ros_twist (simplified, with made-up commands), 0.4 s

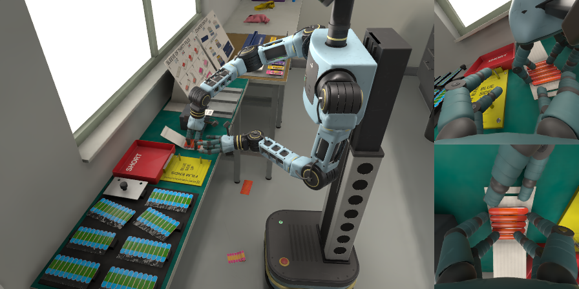R 558 -71 821, 17 -2 -98, 11 99 0, 61, tips 20 -36 132, 19 41 131, -19 20 131, -19 -20 131. L 511 11 854, 99 -1 -16, -8 -91 -40, 103, tips 19 88 118, 19 -31 131, -19 -15 131, -19 64 132. Base. Camera 335 1083 1675, 9 -79 -60, -100 -8 -3

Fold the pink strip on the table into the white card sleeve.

right_twist: {linear: {x: -0.008, y: 0.002, z: -0.001}, angular: {x: 0.00, y: 0.01, z: 0.00}}
right_gripper: {position: 0.062}
right_thumb: {thumb_x: -0.003, thumb_y: 0.003, thumb_z: -0.002}
right_index: {index_x: 0.000, index_y: 0.005, index_z: -0.001}
right_middle: {middle_x: 0.000, middle_y: 0.000, middle_z: 0.000}
right_ring: {ring_x: 0.000, ring_y: 0.000, ring_z: 0.000}
left_twist: {linear: {x: 0.000, y: 0.000, z: 0.000}, angular: {x: 0.00, y: 0.00, z: 0.00}}
left_gripper: {position: 0.104}
left_thumb: {thumb_x: 0.000, thumb_y: 0.000, thumb_z: 0.000}
left_index: {index_x: 0.000, index_y: 0.000, index_z: 0.000}
left_middle: {middle_x: 0.000, middle_y: 0.000, middle_z: 0.000}
left_ring: {ring_x: 0.000, ring_y: 0.000, ring_z: 0.000}
cmd_vel: {linear: {x: 0.000, y: 0.000}, angular: {z: 0.000}}
